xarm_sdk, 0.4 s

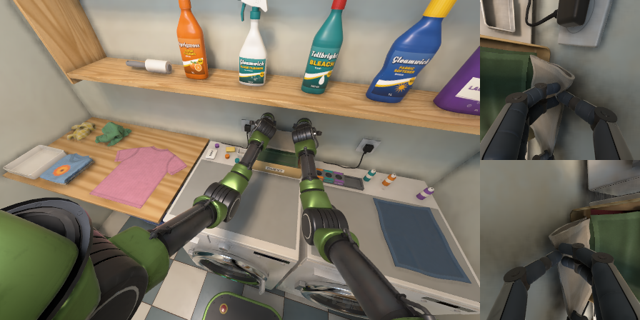R 898 -80 178, 61 0 -79, -79 7 -61, 0, tips 0 -6 141, 12 6 143, -12 8 144. L 898 86 178, 61 0 -79, 79 7 61, 0, tips 0 6 141, 12 -8 144, -12 -7 144. Base. Camera 114 22 756, 66 19 -73, 27 -96 0
right.set_servo_cartesian([898.3, -79.8, 177.6, -142.2, 2.5, -93.3])
right.set_gripper_position(0)
right.move_thumb(0.0, -5.8, 141.1)
right.move_index(11.5, 6.4, 143.5)
right.move_middle(-11.5, 8.1, 143.6)
left.set_servo_cartesian([897.6, 85.8, 177.6, 142.2, 2.5, 92.9])
left.set_gripper_position(0)
left.move_thumb(0.0, 5.9, 140.5)
left.move_index(11.5, -7.9, 144.2)
left.move_middle(-11.5, -6.9, 144.2)
base.move(0.0, 0.0, 0.0)

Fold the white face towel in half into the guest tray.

right.set_servo_cartesian([889.5, -79.5, 157.2, -147.1, 2.3, -93.5])
right.move_thumb(0.0, 15.9, 127.4)
right.move_index(11.5, -11.0, 134.2)
right.move_middle(-11.5, -10.8, 133.9)
left.set_servo_cartesian([888.9, 86.2, 157.4, 147.0, 2.2, 93.1])
left.move_thumb(0.0, -15.3, 127.3)
left.move_index(11.5, 12.4, 133.5)
left.move_middle(-11.5, 12.2, 134.0)
base.move(0.0, -0.1, 0.0)
